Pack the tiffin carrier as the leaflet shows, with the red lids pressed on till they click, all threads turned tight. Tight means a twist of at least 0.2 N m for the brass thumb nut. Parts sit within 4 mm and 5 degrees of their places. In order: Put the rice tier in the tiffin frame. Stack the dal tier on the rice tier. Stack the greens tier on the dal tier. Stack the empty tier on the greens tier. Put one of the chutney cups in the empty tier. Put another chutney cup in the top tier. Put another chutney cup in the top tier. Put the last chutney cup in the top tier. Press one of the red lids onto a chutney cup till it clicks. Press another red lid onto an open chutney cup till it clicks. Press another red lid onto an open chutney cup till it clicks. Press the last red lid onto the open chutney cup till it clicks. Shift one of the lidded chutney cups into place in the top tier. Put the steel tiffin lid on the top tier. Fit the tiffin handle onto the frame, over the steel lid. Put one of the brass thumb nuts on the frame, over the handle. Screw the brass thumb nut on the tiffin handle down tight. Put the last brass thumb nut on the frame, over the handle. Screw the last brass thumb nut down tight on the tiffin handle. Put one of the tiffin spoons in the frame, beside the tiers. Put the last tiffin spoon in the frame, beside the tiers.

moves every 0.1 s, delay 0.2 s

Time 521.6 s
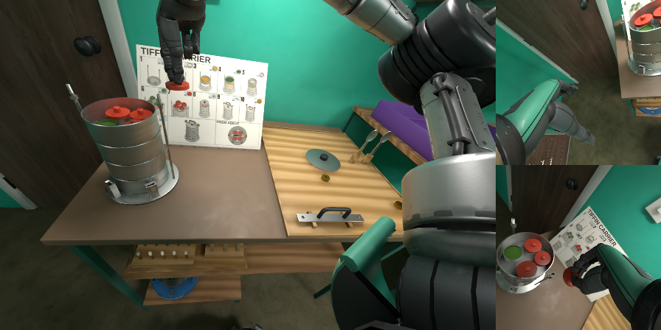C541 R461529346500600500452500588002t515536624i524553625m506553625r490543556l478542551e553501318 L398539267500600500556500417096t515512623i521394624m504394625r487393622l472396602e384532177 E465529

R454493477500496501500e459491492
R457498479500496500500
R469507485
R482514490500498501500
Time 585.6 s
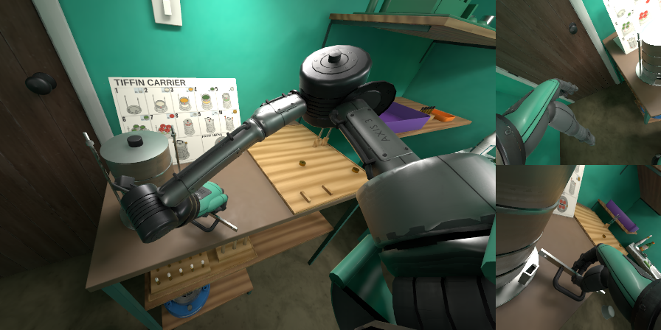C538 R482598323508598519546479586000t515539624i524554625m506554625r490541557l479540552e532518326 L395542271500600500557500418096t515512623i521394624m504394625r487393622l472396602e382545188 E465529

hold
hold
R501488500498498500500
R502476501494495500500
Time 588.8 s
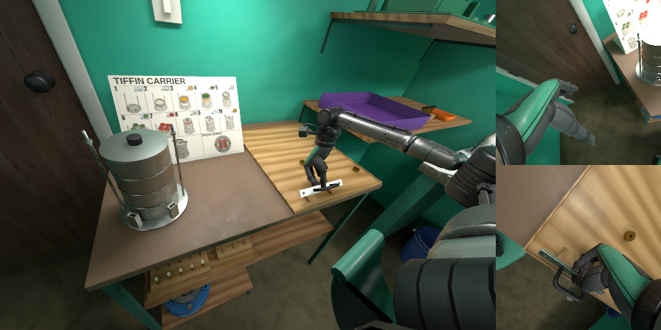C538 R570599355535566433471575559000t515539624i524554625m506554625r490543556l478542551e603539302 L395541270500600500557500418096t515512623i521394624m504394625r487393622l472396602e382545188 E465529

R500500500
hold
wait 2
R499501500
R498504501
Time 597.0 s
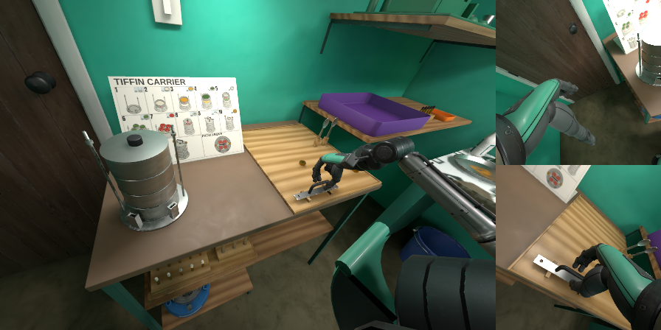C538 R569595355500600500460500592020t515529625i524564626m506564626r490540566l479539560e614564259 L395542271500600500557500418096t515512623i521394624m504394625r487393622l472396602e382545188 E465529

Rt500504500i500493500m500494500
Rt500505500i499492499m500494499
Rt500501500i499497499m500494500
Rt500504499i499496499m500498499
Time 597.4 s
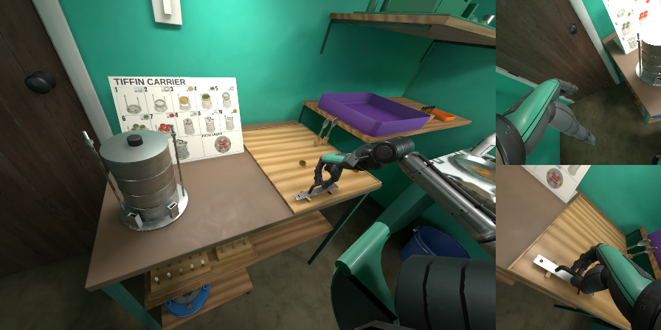C538 R569595355500600500460500592007t515534625i524556627m506557626r490540566l479539560e614564259 L395542271500600500557500418096t515512623i521394624m504394625r487393622l472396602e382545188 E465529

Rt501510497i499495498m500497498r500500498l500501498
R500500500t501514496i499493498m500497497r500500497l501500497
Rt501512496
Rt501512496i498493498m500495498r500500497l501501497
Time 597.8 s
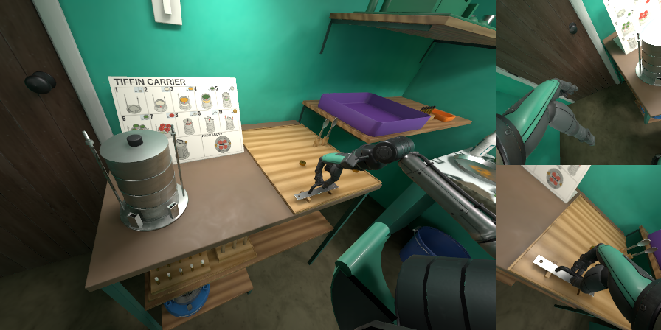C538 R569595355500600500460500592005t515535625i524555626m506556626r491540565l479539558e614564259 L395542271500600500557500418096t515512623i521394624m504394625r487393622l472396602e382545188 E465529

Rm500494497r500500497l501500497
hold
Rr500500497l500500498
R500494500
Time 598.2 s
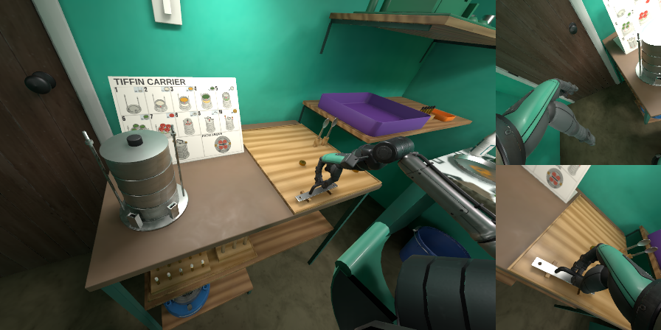C538 R569595355500600500460500592005t514536625i524555626m507556626r491540561l479540555e614564259 L395542271500600500557500418096t515512623i521394624m504394625r487393622l472396602e382545188 E465529

R500486500t502512497m499494498r499500497l500500498e499502504
R497476499e499501508
R494465499r499501498l500501498
R489460498
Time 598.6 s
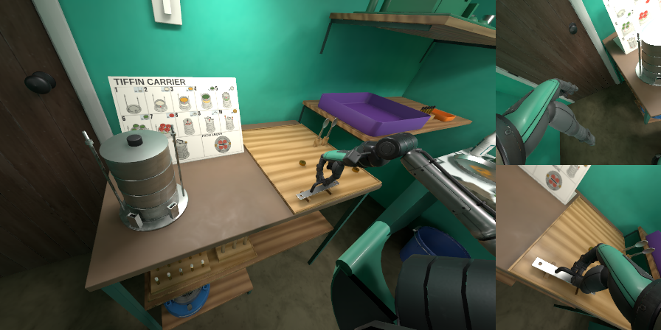C538 R569591355500600500460500592005t514535625i524555626m507556626r490540559l479540553e614564259 L395542271500600500557500418096t515512623i521394624m504394625r487393622l472396602e382545188 E465529

R483460498e501490521
R477461497t502512496r500502499l500501499e500491524
R473463496
R471467496
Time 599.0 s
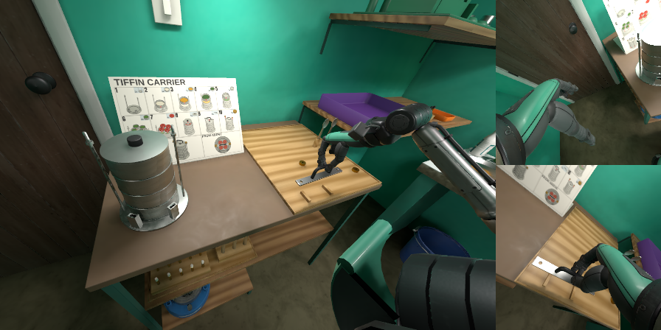C538 R563575355500600500460500592005t515535625i524555626m506556626r490541557l479541552e614562266 L395542271500600500557500418096t515512623i521394624m504394625r487393622l472396602e382545188 E465529

R469469496
R467471495
R465472495
R463474495
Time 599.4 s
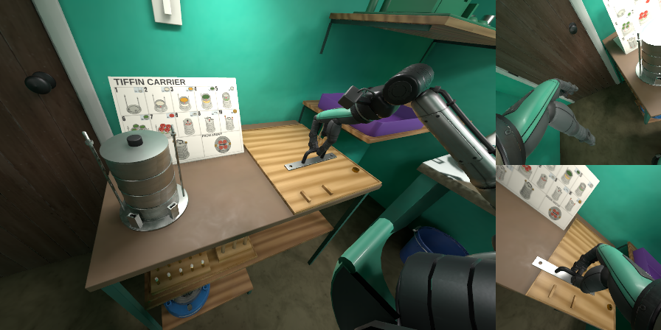C538 R551560353500600500460500592005t515535625i524555626m506556626r490542556l478541551e614555277 L395542271500600500557500418096t515512623i521394624m504394625r487393622l472396602e382545188 E465529

R463475495
R462477494
R462478494
R461479494
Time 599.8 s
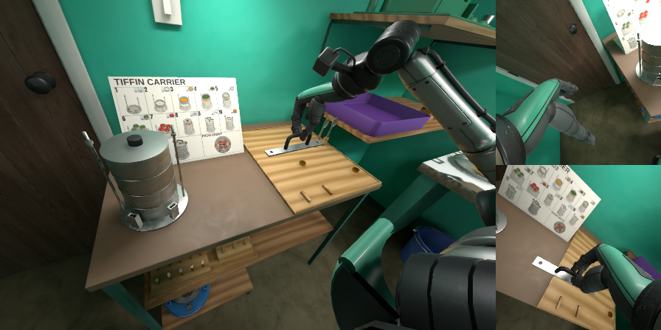C538 R532548350500600500460500592005t515535625i524555626m506556626r490542556l478541551e608542294 L395542271500600500557500418096t515512623i521394624m504394625r487393622l472396602e382545188 E465529

R460480494
R460481495
R460482495e474471522
R459483494
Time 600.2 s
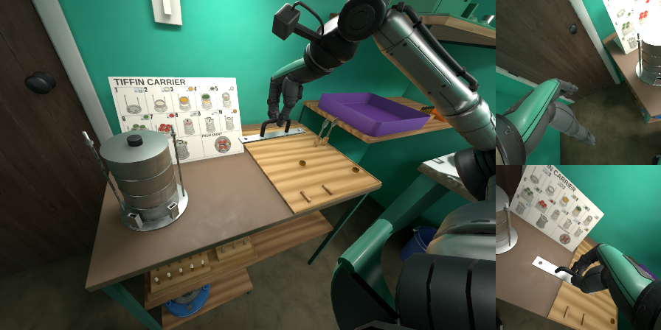C538 R517541348500600500460500592005t515535625i524555626m506556626r490542556l478541551e602533303 L395542271500600500557500418096t515512623i521394624m504394625r487393622l472396602e382545188 E465529

R459483493500500500500
R459485494
R458486494
R458487494
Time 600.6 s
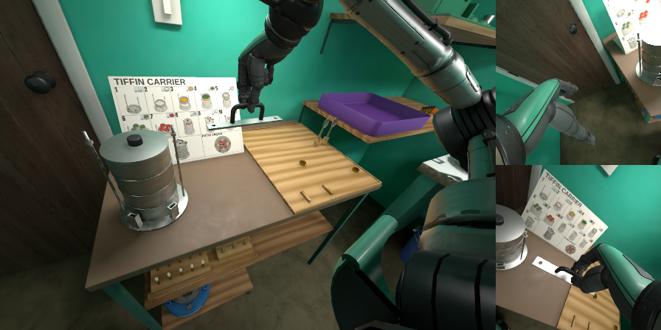C538 R500533346500600500460500592005t515535625i524555626m506556626r490542556l478541551e589520312 L395542271500600500557500418096t515512623i521394624m504394625r487393622l472396602e382545188 E465529

R458488494e463476509
R458489494e463477506
R457489493e462479504
R457491493
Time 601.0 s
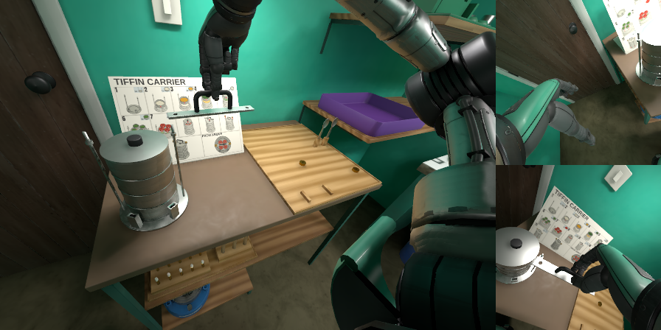C538 R481528343501600500460501592005t515535625i524555626m506556626r490542556l478541551e574510318 L395542271500600500557500418096t515512623i521394624m504394625r487393622l472396602e382545188 E465529

R456492494
R456494494
R456497493
R457501493e461491496
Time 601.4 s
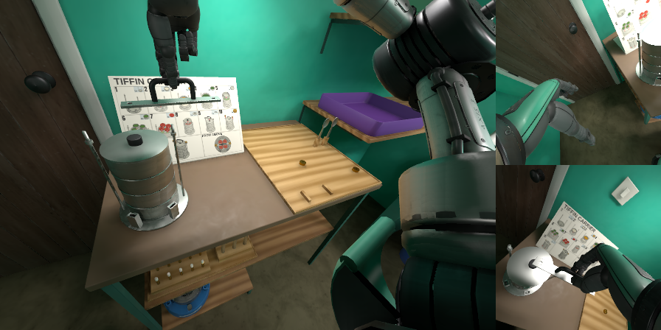C538 R462524340500600500460500592005t515535625i524555626m506556626r490542556l478541551e557502319 L395541270500600500557500418096t515512623i521394624m504394625r487393622l472396602e382545188 E465529

R459508494e463494495
R469515495
R483523497
R495520500
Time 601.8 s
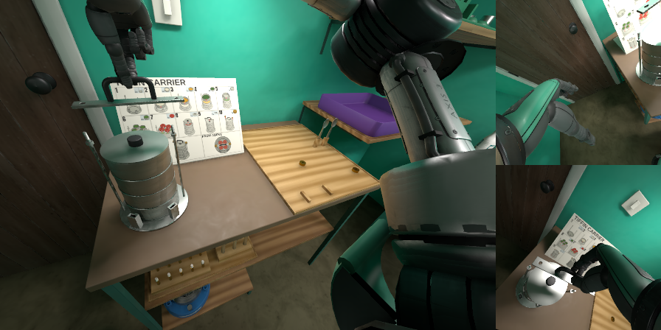C538 R444527338500600500460500592005t515535625i524555626m506556626r490542556l478541551e539498318 L395542271500600500557500418096t515512623i521394624m504394625r487393622l472396602e382545188 E465529

R500511500
R501503500
R501500499
hold
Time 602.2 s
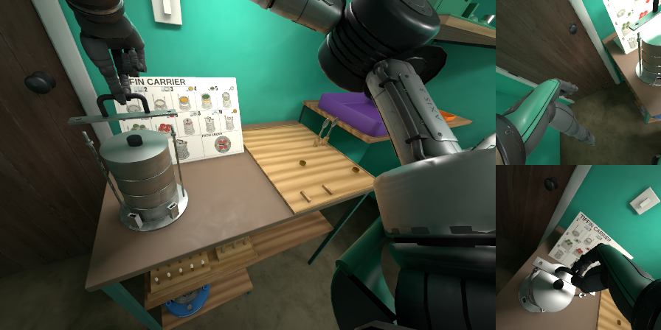C538 R441533337500600500460500592005t515535625i524555626m506556626r490542556l478541551e536501319 L395542271500600500557500418096t515512623i521394624m504394625r487393622l472396602e382545188 E465529

hold
hold
R503502496500503501500
R505505492499505501500
R504504493499504500500
